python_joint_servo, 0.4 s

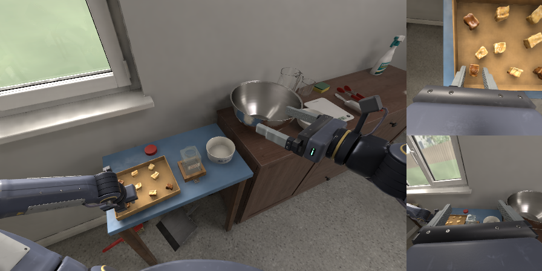R joints -14 -26 -15 126 61 36 91, 388 -167 427, 74 66 -16, 65 -75 -8, 110. L joints 61 34 53 133 86 -46 87, 364 301 27, 25 11 -96, 41 -91 0, 38. Torso joints 450. Base. Camera 52 2 707, 71 1 -71, 2 -100 0
right.servo_j([-0.240, -0.454, -0.268, 2.198, 1.056, 0.634, 1.583])
right.gripper.move(0.110)
left.servo_j([1.064, 0.593, 0.931, 2.327, 1.495, -0.800, 1.527])
left.gripper.move(0.038)
torso.move(0.450)
base.move(0.000, 0.000, 0.000)

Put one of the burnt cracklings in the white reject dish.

right.servo_j([-0.240, -0.454, -0.268, 2.197, 1.056, 0.634, 1.584])
left.servo_j([1.056, 0.619, 0.912, 2.319, 1.461, -0.805, 1.543])
base.move(0.000, 0.000, -0.001)
